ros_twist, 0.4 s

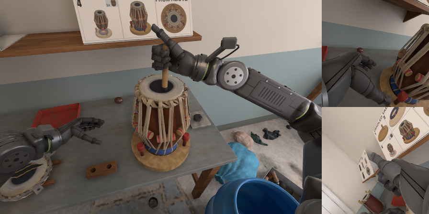R 431 -60 1166, -24 97 11, 96 22 14, 0, tips 56 79 67, 20 37 49, 5 34 45, -10 32 39, -25 39 52. L 452 112 918, -4 -81 -58, -100 0 6, 76, tips 13 5 104, 17 -83 106, 3 -83 105, -11 -84 102, -23 -84 88. Base. Head -14 43. Camera 133 -20 1289, 71 -18 -68, -24 -97 0

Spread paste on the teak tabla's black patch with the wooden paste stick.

right_twist: {linear: {x: 0.044, y: -0.045, z: 0.000}, angular: {x: 0.00, y: 0.00, z: 0.00}}
right_gripper: {position: 0.000}
right_thumb: {thumb_x: 0.000, thumb_y: 0.000, thumb_z: 0.000}
right_index: {index_x: 0.000, index_y: 0.000, index_z: 0.000}
right_middle: {middle_x: 0.000, middle_y: 0.000, middle_z: 0.000}
right_ring: {ring_x: 0.000, ring_y: 0.000, ring_z: 0.000}
right_little: {little_x: 0.000, little_y: 0.000, little_z: 0.000}
left_twist: {linear: {x: 0.000, y: 0.000, z: 0.000}, angular: {x: 0.00, y: 0.00, z: 0.00}}
left_gripper: {position: 0.076}
left_thumb: {thumb_x: 0.000, thumb_y: 0.000, thumb_z: 0.000}
left_index: {index_x: 0.000, index_y: 0.000, index_z: 0.000}
left_middle: {middle_x: 0.000, middle_y: 0.000, middle_z: 0.000}
left_ring: {ring_x: 0.000, ring_y: 0.000, ring_z: 0.000}
left_little: {little_x: 0.000, little_y: 0.000, little_z: 0.000}
cmd_vel: {linear: {x: 0.000, y: 0.000}, angular: {z: 0.000}}
head: {pan: 0.00, tilt: 0.00}
